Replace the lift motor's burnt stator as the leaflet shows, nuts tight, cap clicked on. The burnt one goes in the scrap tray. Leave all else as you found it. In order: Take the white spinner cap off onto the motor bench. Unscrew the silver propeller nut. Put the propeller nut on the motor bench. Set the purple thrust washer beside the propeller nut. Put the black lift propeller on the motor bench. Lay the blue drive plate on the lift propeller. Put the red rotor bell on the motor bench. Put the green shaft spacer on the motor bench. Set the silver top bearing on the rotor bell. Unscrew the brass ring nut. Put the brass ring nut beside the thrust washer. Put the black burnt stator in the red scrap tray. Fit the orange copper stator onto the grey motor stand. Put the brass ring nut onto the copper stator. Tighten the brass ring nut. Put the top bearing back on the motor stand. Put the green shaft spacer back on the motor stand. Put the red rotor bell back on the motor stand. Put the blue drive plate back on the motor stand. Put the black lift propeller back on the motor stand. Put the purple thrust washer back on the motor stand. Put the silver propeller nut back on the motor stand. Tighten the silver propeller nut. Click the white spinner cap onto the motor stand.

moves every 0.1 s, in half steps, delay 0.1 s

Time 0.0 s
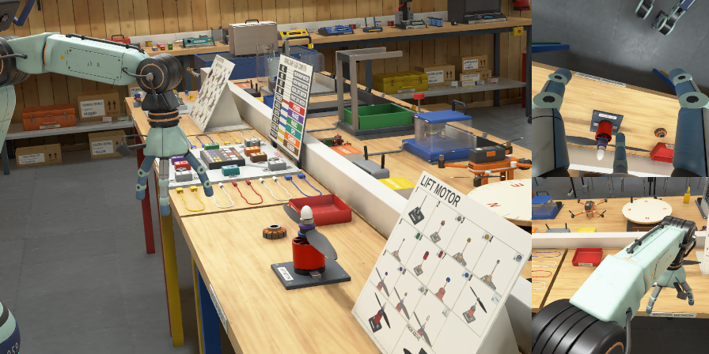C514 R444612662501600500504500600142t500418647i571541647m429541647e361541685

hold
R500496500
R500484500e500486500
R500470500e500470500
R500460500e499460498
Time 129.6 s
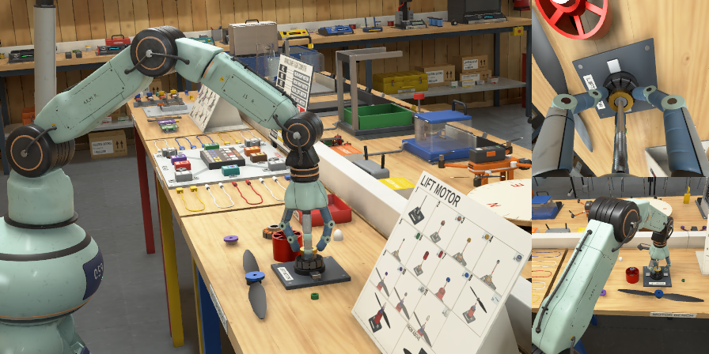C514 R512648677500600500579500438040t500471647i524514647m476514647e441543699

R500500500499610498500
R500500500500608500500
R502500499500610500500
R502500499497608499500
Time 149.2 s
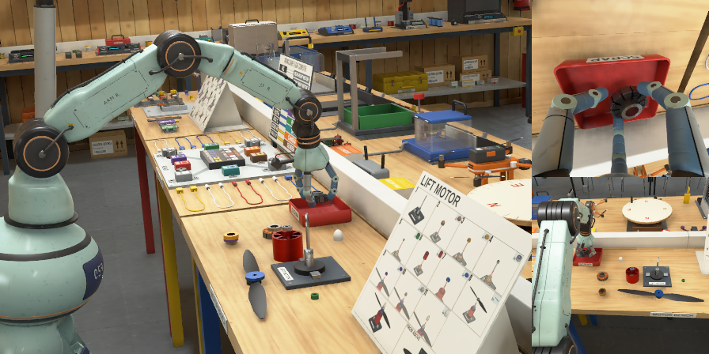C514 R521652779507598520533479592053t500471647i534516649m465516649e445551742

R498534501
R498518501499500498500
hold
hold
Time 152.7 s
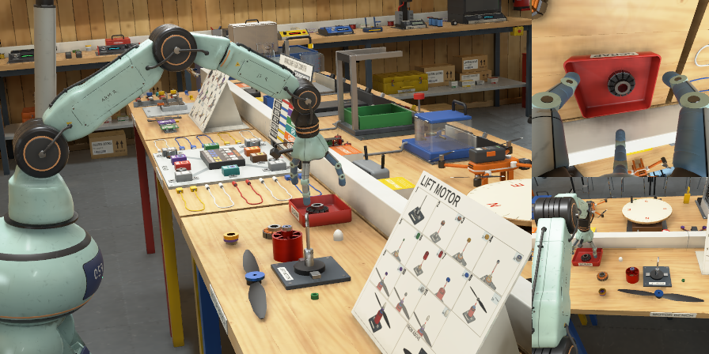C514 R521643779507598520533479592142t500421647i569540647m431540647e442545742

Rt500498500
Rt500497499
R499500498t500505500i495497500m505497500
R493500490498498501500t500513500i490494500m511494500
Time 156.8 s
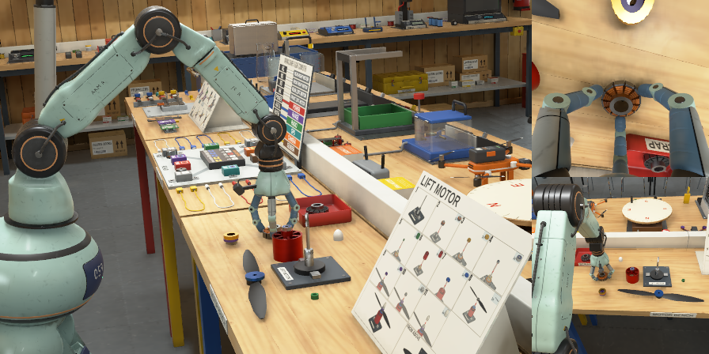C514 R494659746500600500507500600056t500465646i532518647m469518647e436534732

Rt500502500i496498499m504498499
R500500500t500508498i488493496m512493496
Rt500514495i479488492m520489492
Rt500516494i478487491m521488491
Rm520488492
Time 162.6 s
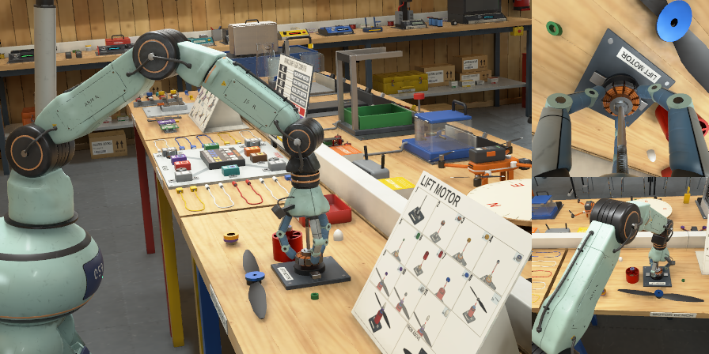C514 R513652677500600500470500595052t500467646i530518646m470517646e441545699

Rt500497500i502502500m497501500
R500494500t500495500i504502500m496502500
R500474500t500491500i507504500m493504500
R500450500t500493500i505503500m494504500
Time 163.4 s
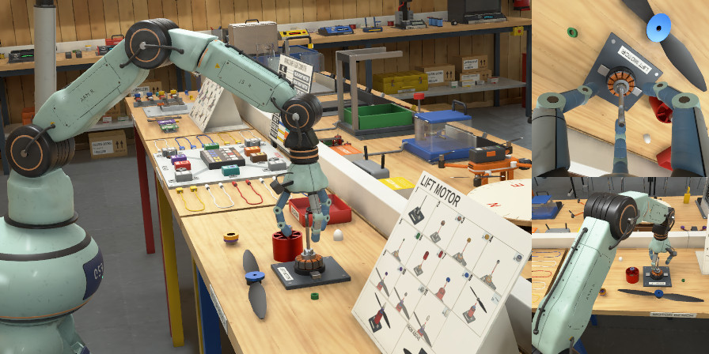C514 R513633677501600500470500595070t500457646i537522647m462522646e435536701

R476432530501494502500
R456464560500490500500
R441484575500488500500
R438496578501488502500
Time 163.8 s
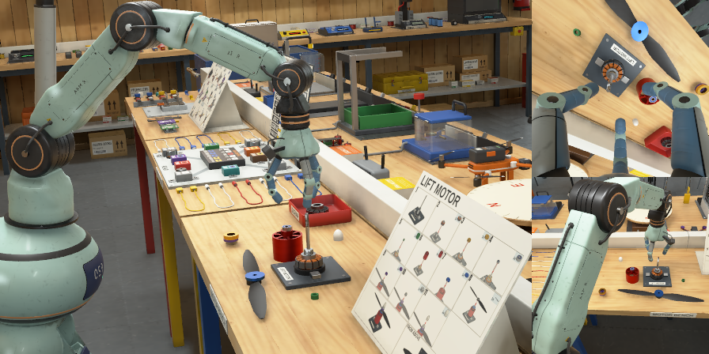C514 R506620686501600500465500594070t500457646i537522647m463522646e426525707

R440504577501488502500
R440508577501486502500
R438510578501486502500
R438514578500488500500
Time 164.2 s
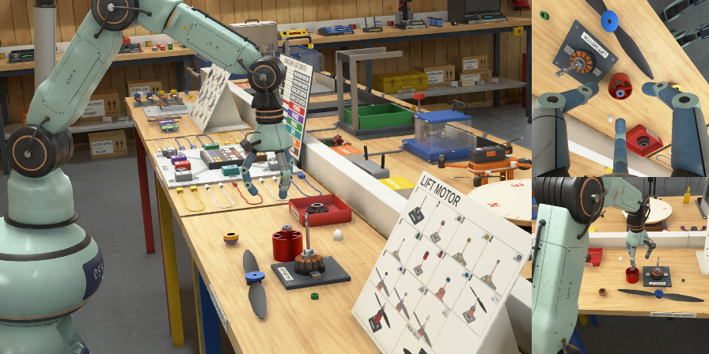C514 R493621703500600500456501590070t500457646i537522647m463522646e416516714

R440520577500488500500
R441526575503488501500
R443534572503488501500
R446544569501488502500
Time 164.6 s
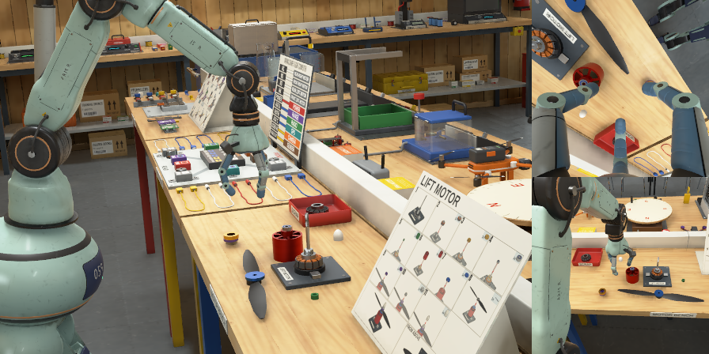C514 R481626718501600500449501586070t500457646i537522647m463522646e410513719

R452556561501488502500
R460568552502488499500
R471570536502490499500
R482566522500492500500
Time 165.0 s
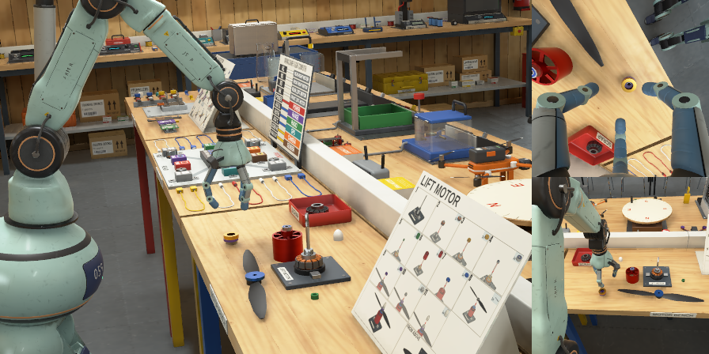C514 R471638732500600500441500581070t500457646i537522647m463522646e411513724

R493552511500494500500
R497538505502494499500
R498518501
R499504498500500500500
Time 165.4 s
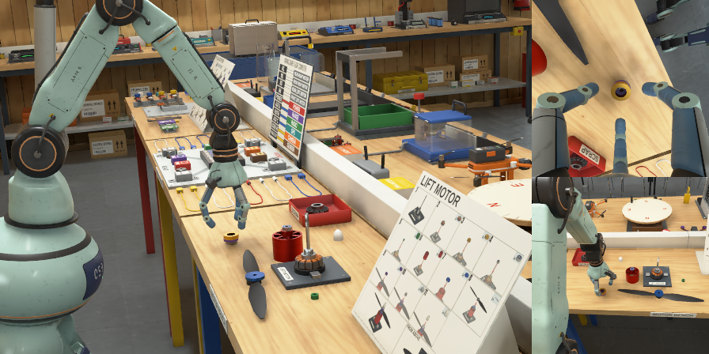C514 R468650735500600500437500578070t500457646i537522647m463522646e418517726

R500500500
hold
R500502500t500504500i496497500m504498500
R500516500
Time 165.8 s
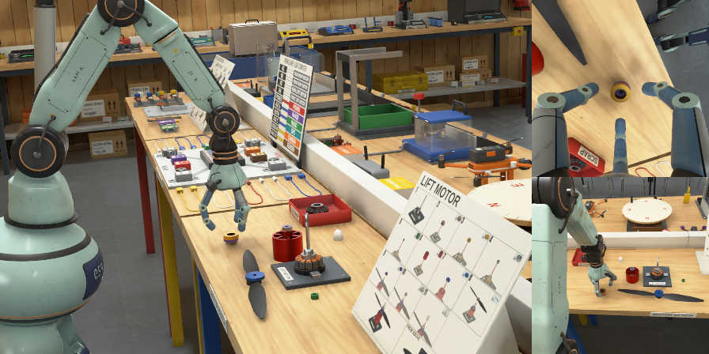C514 R468650735500600500437500578070t500457646i537522647m463522646e418518726

R500528500t500504500i496497500m504497500
R500530500t500504500i495498500m504497500
R500524500t500504500i495498500m504497500
Rt500504500i496498500m504498500
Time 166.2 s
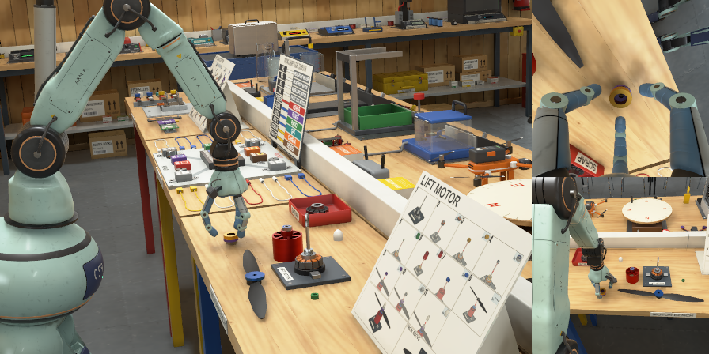C514 R468656735500600500437500578059t500462646i532519647m467519647e422521727

R500502500t500502500i497498499m504498499
Rt500509498i488493496m512493496
Rt500503500i495497499m504498499
Rt500503501i498499501m502499501
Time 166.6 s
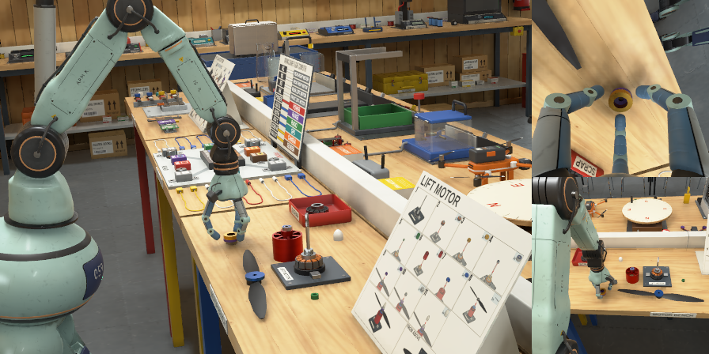C514 R468657735500600500437500578043t500468645i525515645m475514645e422521727

Rt500502501i500500502m500500502
Rt500503501i498499502
Rt500505500i497498500m503498500
Rt500505500i496497500m504498500
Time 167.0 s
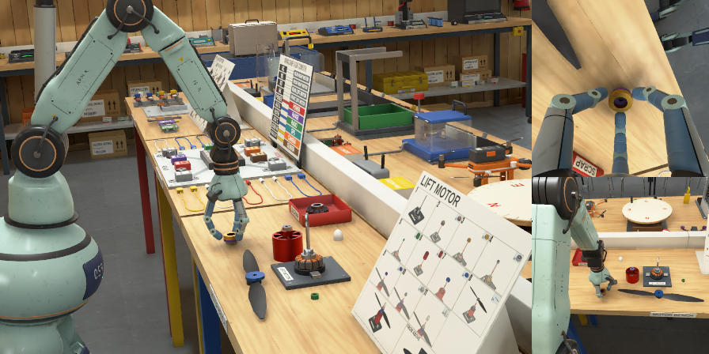C514 R468657735500600500437500578040t500471647i523514647m476514646e422521727

Rt500505500i495497500
Rt500505500m504498500
Rt500505500i498499500m504498500
Rt500502499i496498498m503499499
Rt500507497i490494495m509495496
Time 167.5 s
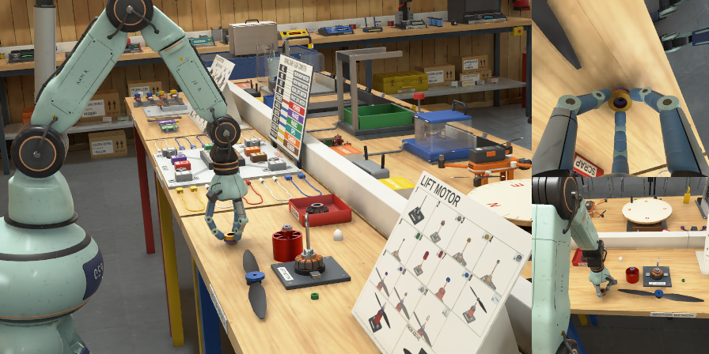C514 R468657735500600500437500578031t500477647i520512647m479512647e422521727

Rt500509496i486492493m512493494
Ri487493494
Ri488494495m511494495
hold
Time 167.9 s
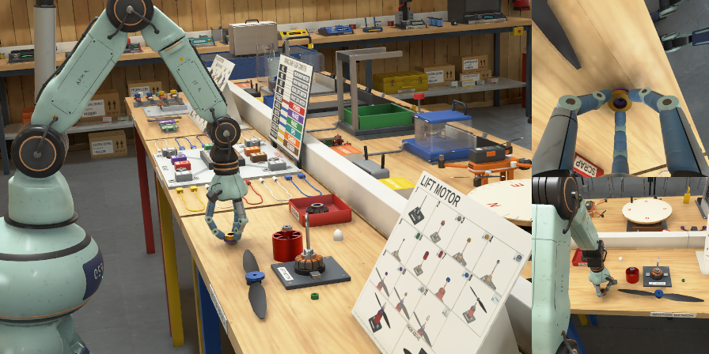C514 R468657735500600500437500578029t500478646i519511646m480512646e422521727

hold
R500476500
R501450497500498500500
R506426492500494500500
R512410486500490500500
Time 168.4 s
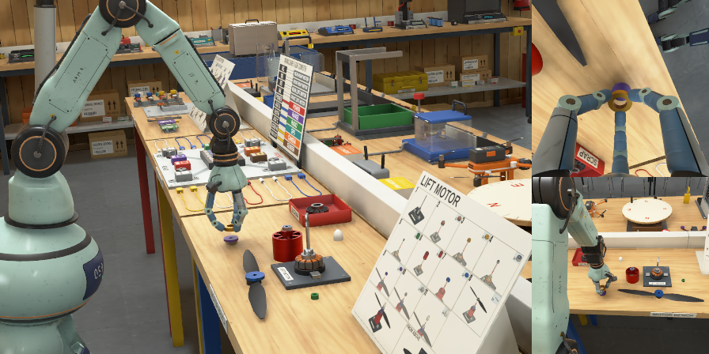C514 R469647734500600500436500576029t500478646i519511646m480512646e416516725

R523406472501488502500t500509496m512493494
R531414459501488502500t500510496i486493494m514492494
R542426447500488500500t500511495i485492493m515492493
R549440437500488500500t500512495i484492492m516491492
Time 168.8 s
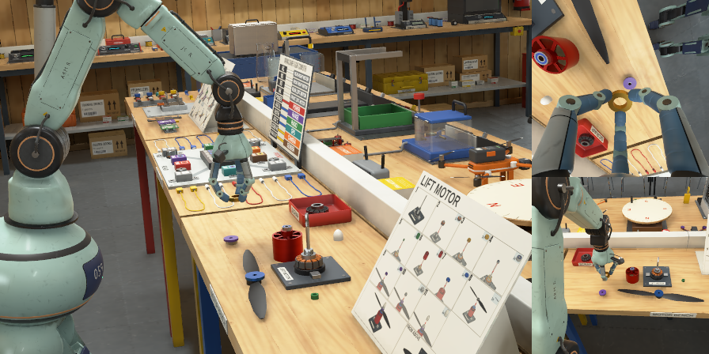C514 R475628726500600500429500570028t500478646i519511646m480511646e407511721

R555452428498488501500
R559464425498488501500
R562472422500488500500
R563478420500488500500
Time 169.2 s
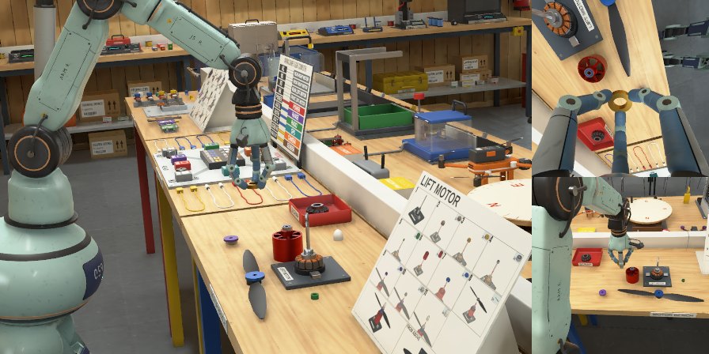C514 R488619709500600501423500563028t500478646i519511646m480511646e412514716

R563486420500488500500
R563490420498488501500
R563494420497488499500
R563498420499488498500
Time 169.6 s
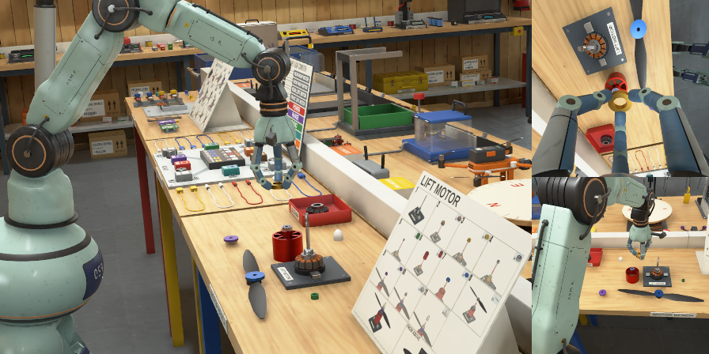C514 R500616694499600500418499557028t500478646i519511646m480511646e420520711

R561510420499488498500
R553524429499488498500
R533544458
R512562486
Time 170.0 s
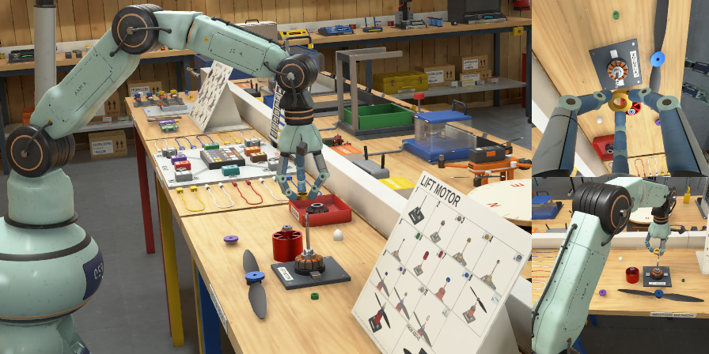C514 R512622677500600501413499549028t500478646i519511646m480511646e433533701

R500568500
R499570503
R499570503
R500566500t500509496i487494494m514493493
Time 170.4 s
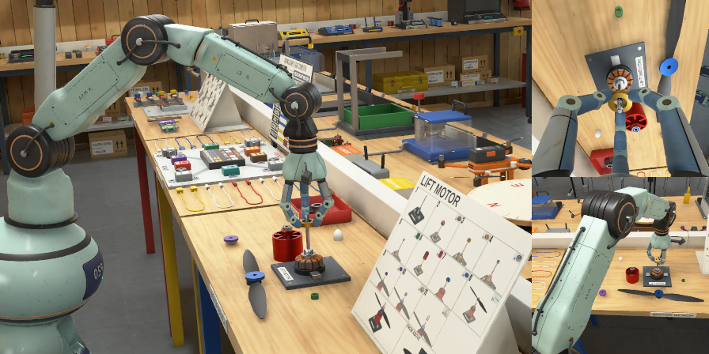C514 R512637677500600500413500549028t500478646i519511646m480511646e437538700

R500552500t500511495i485493493m516492492
R500536500t500509496i486494494m514493493
R498520501t500508497i488495495m512493495
Rt500507497i489495495m511494495
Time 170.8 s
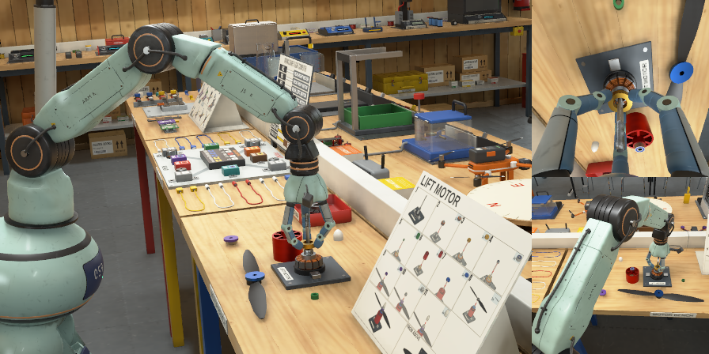C514 R512646677500600500413500549028t500478646i519511646m480512646e439541699

hold
Rm512494495
hold
R502502499
hold
R502504499
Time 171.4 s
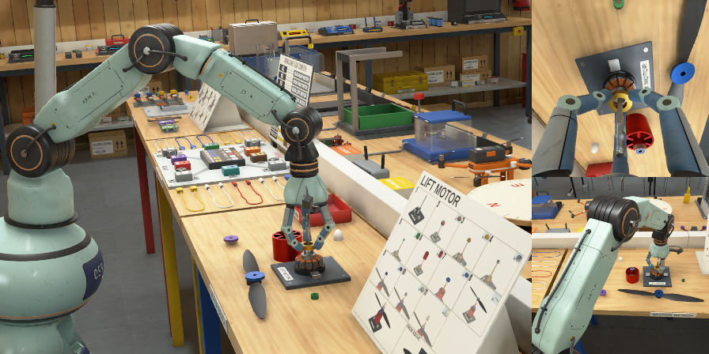C514 R512646677500600500413500549029t500478646i519511646m479512646e440542699

R502506499
R500506500
R500506500
hold
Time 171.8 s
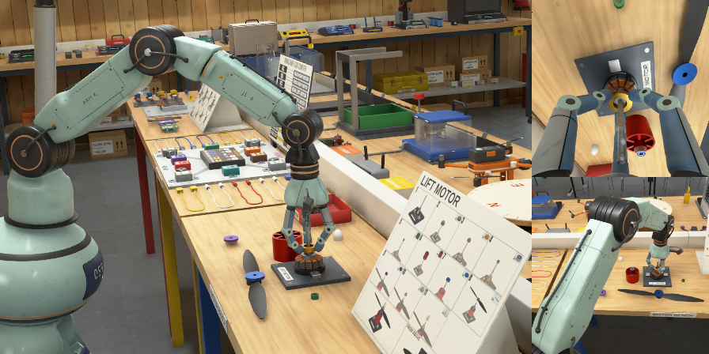C514 R513647677500600500413500549029t500478646i519511646m479512646e440542699

hold
hold
R500504500
R500510500
hold
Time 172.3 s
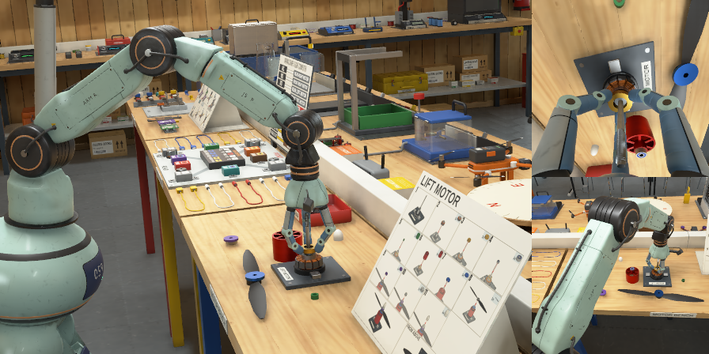C514 R513648677500600500413500549029t500478646i519511646m480512646e440543699

hold
R500504500500542500500t500509496i486493494m515492493
R500502500498586501500t500508497i488494495m513493494
R500502500498604501500t500509497i486494494m514491493
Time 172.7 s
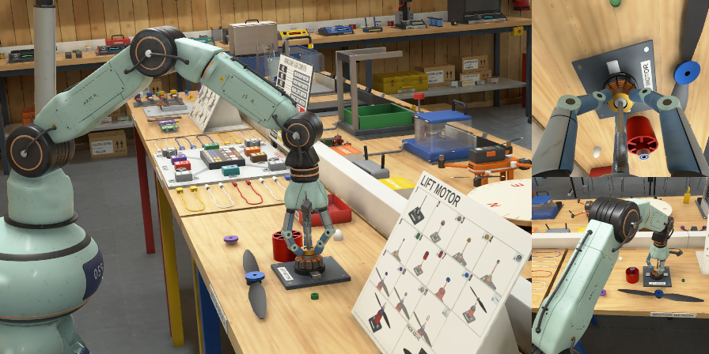C514 R513648677500600500425500567029t500478646i519511646m480512646e440543699

R501502502500604500500t500510496i484493493m515490492
R501502502500604500500t500511496i483493492m516490492
R500502500500604500500
R500502500500602500500
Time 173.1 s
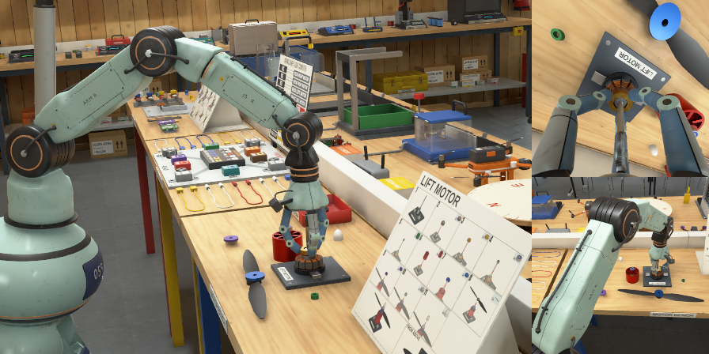C514 R512648677500600500494500600028t500478646i519510646m481512646e440543699

R503502501500604500500
R503502501500602500500
R503502501500602500500
R503502501500604500500
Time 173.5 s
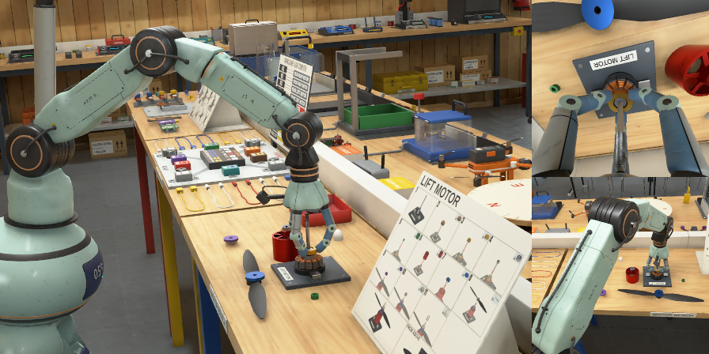C514 R512648677500600500558500581028t500478646i519510646m481512646e440543699

R502502499498602501500
R502502499498604501500
R502502499500604500500t500511495i482495492m515490492
R502502499500602500500
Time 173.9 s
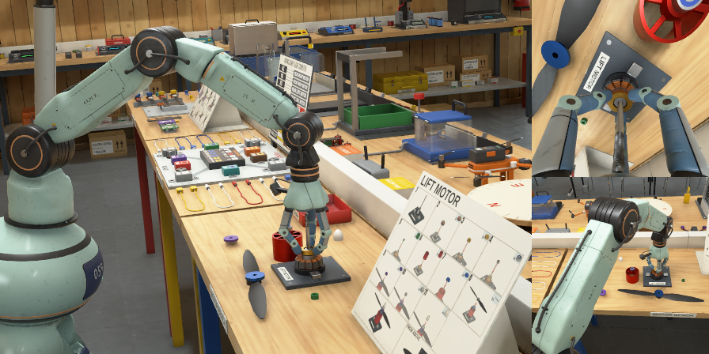C514 R512648677500600500600500507028t500478646i519510646m481512646e441543699

R502502499499602498500
R502502499497602499500
R501502497500604500500
R501502497500604500500
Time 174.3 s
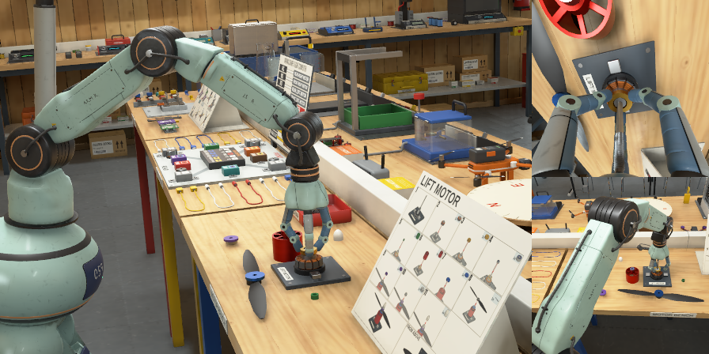C514 R513648678500600500576500435028t500478646i519511646m480511646e441543699

R501502497500604500500
R501502497498602501500
R501502497498602501500
R501502497500602500500
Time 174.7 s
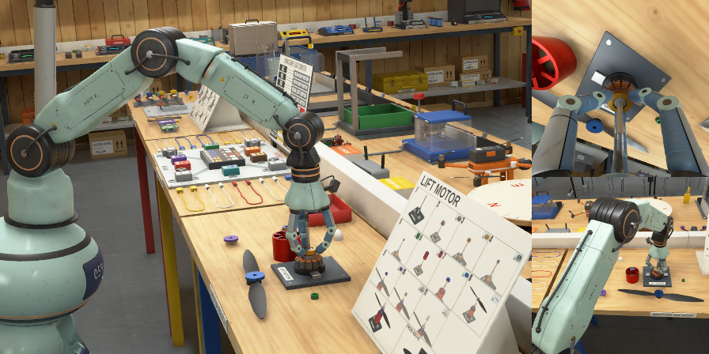C514 R513648677500600500508500400028t500478646i518511646m480511646e441544699

R499502498499604498500
R499502498498604501500i484494493
R499502498498604501500
R499502498500602500500
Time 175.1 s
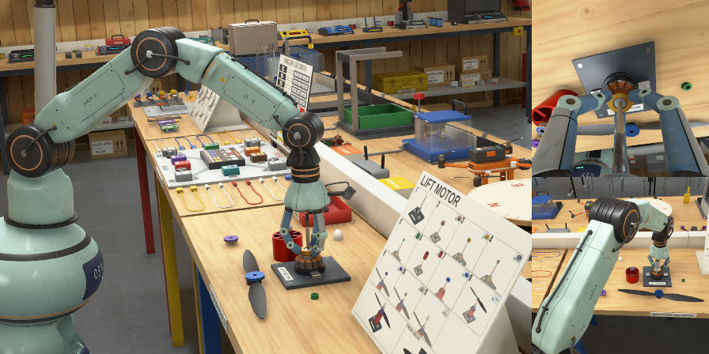C514 R513649677500600500443500418028t500478646i518511646m479511646e441544699

R500502500500602500500
R500502500498604501500
R500502500498596501500
R500502500500560500500
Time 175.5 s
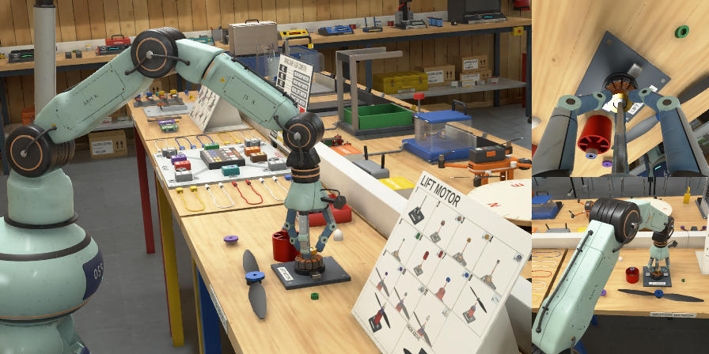C514 R513649677500600500400500491028t500478646i518511646m480512646e441543699

R500502500500520500500
hold
hold
R500502500500496500500t500508497i488495495m513493494
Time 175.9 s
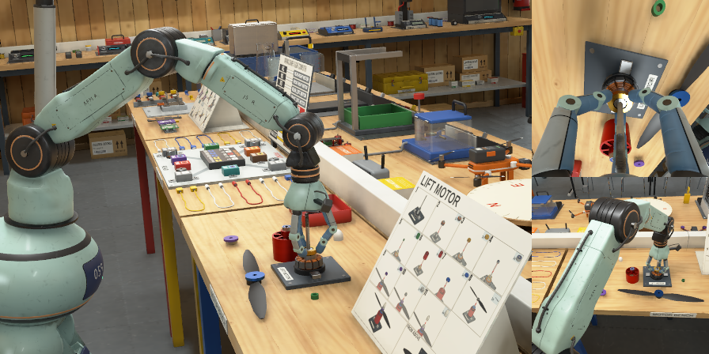C514 R513649677500600500400500509028t500478646i518511646m480512646e441543699

R501502502500492500500t500503499i496498499m504498499
R503502501500490500500t500499500i501500500m499501500
R503502501500484500500t500497500i503501500m497502500
R501502502500448500500t500496500i503501500
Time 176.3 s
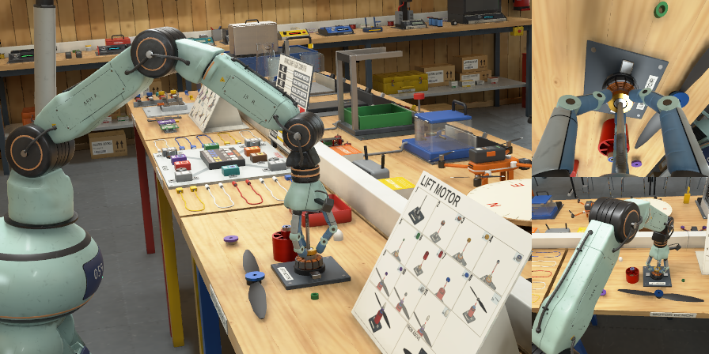C514 R513649677500600500400500504031t500477646i519512647m478512646e441544699

R501500502500410500500m498501500
R501500502500394500500i502502500m499500500
R500500500502392499500t500499500i502501500
R500500500502390499500i502501500
